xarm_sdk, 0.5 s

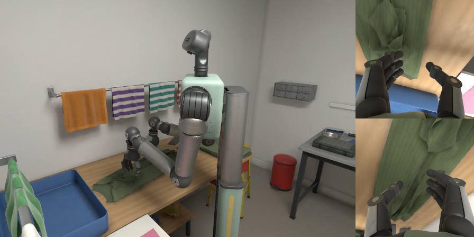R 362 -245 891, 13 0 -99, 99 -1 13, 49, tips 0 -34 145, 23 33 147, 0 33 147, -23 33 147. L 418 -25 900, 7 -5 -100, -84 54 -9, 50, tips 0 34 145, 23 -33 147, 0 -33 147, -23 -33 147. Base. Camera 63 1017 1550, 9 -95 -30, -100 -10 1
right.set_servo_cartesian([361.8, -245.1, 891.1, 172.3, -0.2, 89.5])
right.set_gripper_position(333)
right.move_thumb(0.0, -34.2, 145.3)
right.move_index(23.0, 33.3, 146.7)
right.move_middle(0.0, 32.9, 146.5)
right.move_ring(-23.0, 32.9, 146.9)
left.set_servo_cartesian([418.1, -25.1, 900.2, -175.0, 0.1, -122.9])
left.set_gripper_position(336)
left.move_thumb(0.0, 34.0, 145.3)
left.move_index(23.0, -32.7, 147.0)
left.move_middle(0.0, -33.5, 146.7)
left.move_ring(-23.0, -32.6, 146.6)
base.move(0.0, 0.0, 0.0)

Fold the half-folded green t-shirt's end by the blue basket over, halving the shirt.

right.set_servo_cartesian([399.8, -231.8, 890.5, 172.4, 0.2, 94.4])
right.set_gripper_position(340)
right.move_thumb(0.0, -34.4, 145.3)
right.move_middle(0.0, 33.0, 146.5)
right.move_ring(-23.0, 33.1, 146.9)
left.set_servo_cartesian([426.2, -15.1, 893.4, -175.5, 0.4, -132.2])
left.set_gripper_position(340)
left.move_thumb(0.0, 35.0, 145.3)
left.move_index(23.0, -32.8, 146.9)
left.move_middle(0.0, -33.8, 146.7)
left.move_ring(-23.0, -32.7, 146.5)
base.move(-0.1, 0.0, 0.0)
